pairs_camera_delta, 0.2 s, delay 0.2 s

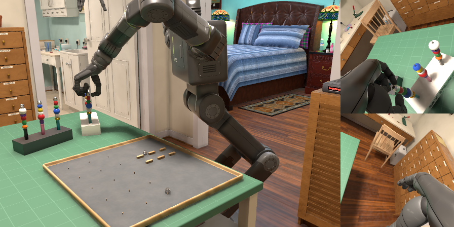R -382 -516 1598, 1 96 28, -97 8 -24, 96, tips 15 -12 123, 21 106 124, 4 106 125, -13 107 122, -28 104 102. L -311 -59 1230, 2 96 27, 100 1 -8, 11, tips 18 -28 107, 18 -65 107, 7 -43 74, -10 -40 66, -21 -39 59. Base. Camera 423, -1 -96 -28

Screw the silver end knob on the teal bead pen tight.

R: position x=+0 y=+0 z=+1 rotation rx=+0.0 ry=+0.0 rz=+0.0 | L: position x=+0 y=-1 z=+0 rotation rx=-0.6 ry=-43.9 rz=-12.3 grip=-1 thumb thumb_x=+0 thumb_y=+0 thumb_z=+0 index index_x=+0 index_y=+0 index_z=+0 middle middle_x=+0 middle_y=+0 middle_z=+0 ring ring_x=+0 ring_y=+0 ring_z=-1 little little_x=+0 little_y=-1 little_z=+0 | base forward=+0 left=+0 turn_left=+0.0
